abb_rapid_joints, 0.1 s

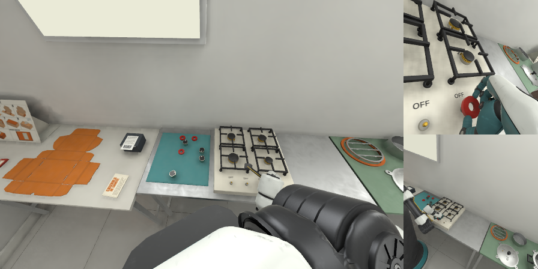R joints -53 41 127 -11 -80 110, 155 -433 82, -1 0 -100, 26 -97 0, 23, tips 17 21 107, 17 72 107, 6 45 65, -10 43 57, -22 41 52. Torso joints 460. Base. Head -26 49. Camera 58 -39 760, 59 -28 -75, -44 -90 0
MoveAbsJ [-52.6,41.2,127.4,-11.4,-80.0,110.2], vmax, fine, tool0;
g_MoveTo 22.9;
Set_thumb [16.7,20.8,106.7];
Set_index [16.6,72.4,107.4];
Set_middle [6.2,44.9,65.0];
Set_ring [-9.8,42.7,57.4];
Set_little [-21.6,41.4,52.1];
Set_torso [460.3];
Set_base [0.0,0.0,0.0];
Set_head [-25.8,48.8];

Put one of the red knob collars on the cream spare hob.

MoveAbsJ [-51.4,39.9,127.1,-11.8,-80.2,108.7], vmax, fine, tool0;
g_MoveTo 7.4;
Set_thumb [17.3,24.6,104.9];
Set_index [16.7,68.6,106.4];
Set_middle [6.2,44.9,65.1];
Set_ring [-9.9,42.7,57.5];
Set_little [-21.2,41.4,52.1];
